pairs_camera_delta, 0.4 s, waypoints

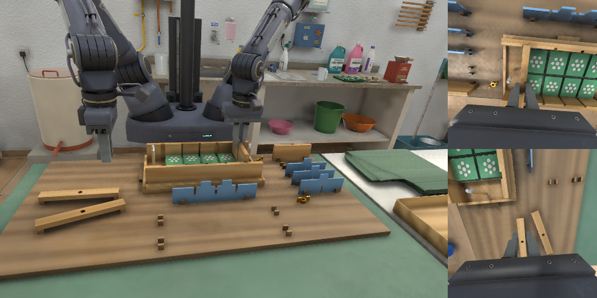R -270 13 642, -8 90 43, 22 44 -87, 17. L 46 -20 839, -7 90 44, -97 3 -22, 11. Base. Camera 452, 7 -90 -43

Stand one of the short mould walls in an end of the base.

R: position x=+0 y=+0 z=+0 | L: position x=-1 y=+11 z=+5 grip=-11 | base forward=+0 left=+0 turn_left=+0.0
